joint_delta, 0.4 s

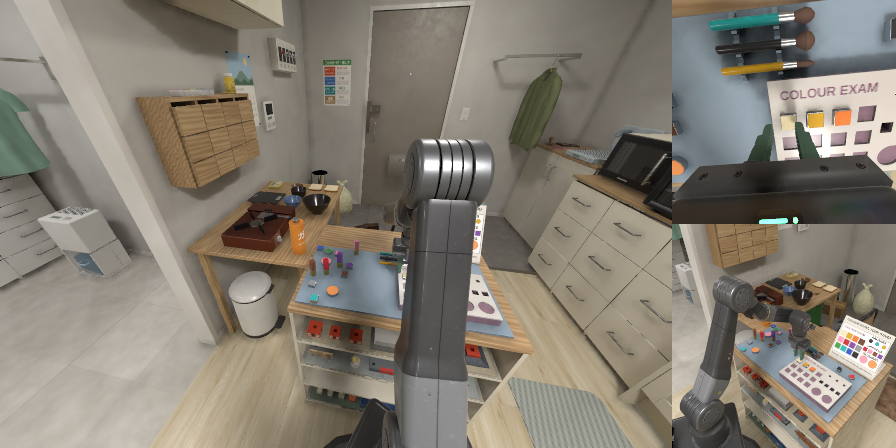R joints -30 37 83 0 60 6, 532 200 80, 0 0 -100, 41 -91 0, 31. Torso joints 335. Base. Camera -96 53 639, 69 50 -52, 58 -81 0

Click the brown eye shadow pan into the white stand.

R384511495499491622511 B500500500
